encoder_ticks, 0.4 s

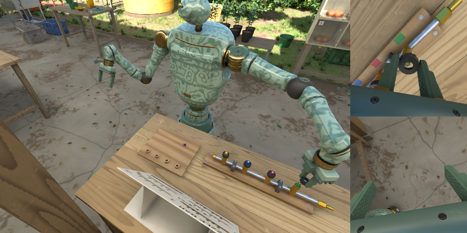R joints 23 19 44 118 132 165 77, 409 -501 143, 48 0 -88, 0 -100 0, 110. L joints 74 82 -70 54 121 -103 131, 381 709 139, 0 0 -100, 79 61 0, 30. Torso joints 312. Base. Camera 967 521 791, -59 -45 -67, -60 80 0
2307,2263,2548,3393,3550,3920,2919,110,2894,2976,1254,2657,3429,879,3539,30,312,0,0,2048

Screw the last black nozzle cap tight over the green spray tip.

2308,2263,2548,3393,3550,3919,2919,110,2889,2975,1252,2670,3427,888,3547,25,312,0,0,2048
